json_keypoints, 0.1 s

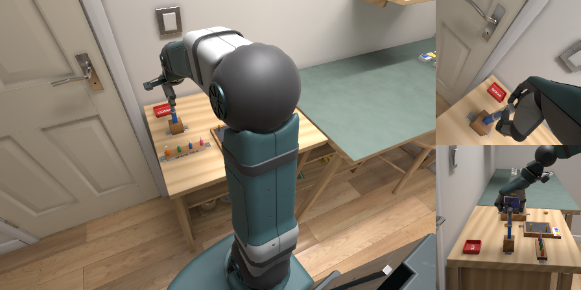R 610 -46 963, 0 0 -100, 99 -11 0, 9, tips 19 30 106, 18 65 108, 6 44 71. Camera 7 132 1424, 56 -35 -75, -53 -85 0
{"arm": {"points": [610.1, -46.5, 1082.6, 595.8, -44.7, 962.6, 624.8, -48.0, 962.6], "thumb": [19.1, 29.9, 106.1], "index": [17.9, 64.7, 108.2], "middle": [6.4, 43.5, 71.5]}}

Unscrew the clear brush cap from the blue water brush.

{"arm": {"points": [610.0, -46.3, 1082.6, 600.4, -45.1, 962.6, 620.2, -47.4, 962.7], "thumb": [20.1, 40.9, 102.1], "index": [19.9, 51.7, 104.2], "middle": [6.4, 43.5, 70.7]}}
